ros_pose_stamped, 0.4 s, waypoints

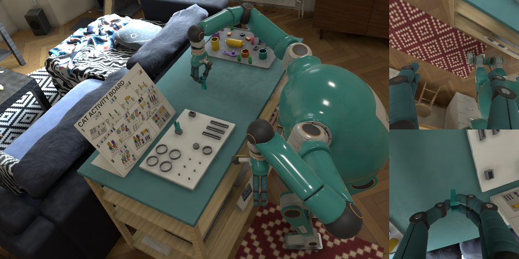R 512 -225 946, 1 1 -100, 65 76 1, 6, tips 0 -11 145, 12 11 146, -12 12 147. L 241 378 1007, 0 0 -100, 0 -100 0, 126, tips 0 75 145, 12 -74 147, -12 -74 147. Base. Camera 230 996 1923, 20 -66 -72, -98 -14 -14
right_pose: {position: {x: 0.5116, y: -0.2251, z: 0.9455}, orientation: {x: 0.349, y: 0.937, z: 0.006, w: 0.004}}
right_gripper: {position: 0.0057}
right_thumb: {thumb_x: 0.0000, thumb_y: -0.0112, thumb_z: 0.1449}
right_index: {index_x: 0.0115, index_y: 0.0112, index_z: 0.1464}
right_middle: {middle_x: -0.0115, middle_y: 0.0120, middle_z: 0.1466}
left_pose: {position: {x: 0.2414, y: 0.3779, z: 1.0073}, orientation: {x: -1.000, y: 0.000, z: -0.001, w: 0.000}}
left_gripper: {position: 0.1261}
left_thumb: {thumb_x: 0.0000, thumb_y: 0.0751, thumb_z: 0.1454}
left_index: {index_x: 0.0115, index_y: -0.0740, index_z: 0.1466}
left_middle: {middle_x: -0.0115, middle_y: -0.0740, middle_z: 0.1466}
base: {forward: 0.0000, left: 0.0000, turn_left: 0.000}

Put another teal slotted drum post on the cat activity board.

right_pose: {position: {x: 0.5566, y: -0.1223, z: 0.9333}, orientation: {x: 0.211, y: 0.977, z: 0.009, w: 0.004}}
right_gripper: {position: 0.0000}
right_thumb: {thumb_x: 0.0000, thumb_y: 0.0023, thumb_z: 0.1382}
right_index: {index_x: 0.0115, index_y: 0.0012, index_z: 0.1420}
right_middle: {middle_x: -0.0115, middle_y: 0.0005, middle_z: 0.1421}
left_pose: {position: {x: 0.2415, y: 0.3781, z: 1.0074}, orientation: {x: -1.000, y: 0.000, z: -0.001, w: 0.000}}
base: {forward: 0.0000, left: 0.0001, turn_left: 0.000}
